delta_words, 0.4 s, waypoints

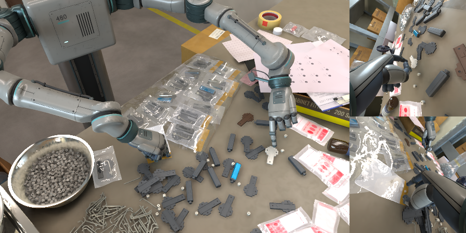R -100 769 529, 0 100 -8, 100 1 8, 6, tips 15 42 120, 21 90 123, 7 35 77, -8 28 64, -17 31 55. L 292 746 597, 33 92 -20, 32 9 94, 0, tips 33 -78 94, 29 -110 115, 5 -29 74, -8 -26 68, -19 -29 65. Camera 1562, -4 74 67, 100 5 0

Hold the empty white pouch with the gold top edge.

R down 3 tipaway 0 close 1t501501501i500498500m500500500r500500499l500500501 L down 1 open 1t500500501i500500500m501500500r500499501l501500501
